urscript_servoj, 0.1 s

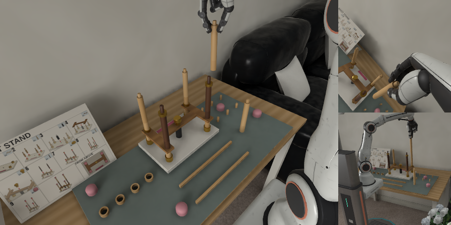R joints 38 10 73 4 90 -84, 577 -255 519, 1 -1 -100, 96 29 1, 14, tips 21 49 176, 34 83 179, 8 85 178, -14 61 79, -31 59 72. Torso joints 495. Base. Camera 84 351 781, 62 -45 -65, -65 -76 -9
servoj([0.6704, 0.1679, 1.2739, 0.0700, 1.5695, -1.4627])
rq_move(229)
set_thumb([0.021, 0.049, 0.176])
set_index([0.034, 0.083, 0.179])
set_middle([0.008, 0.085, 0.178])
set_ring([-0.014, 0.061, 0.079])
set_little([-0.031, 0.059, 0.072])
set_torso([0.495])
set_base([0.000, 0.000, 0.0000])

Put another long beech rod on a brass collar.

servoj([0.6406, 0.1207, 1.2436, 0.0158, 1.6591, -1.4450])
rq_move(254)
set_thumb([0.023, 0.064, 0.172])
set_index([0.032, 0.074, 0.176])
set_middle([0.008, 0.079, 0.175])
set_ring([-0.015, 0.061, 0.079])
set_little([-0.030, 0.059, 0.072])
set_base([0.000, 0.000, 0.0002])
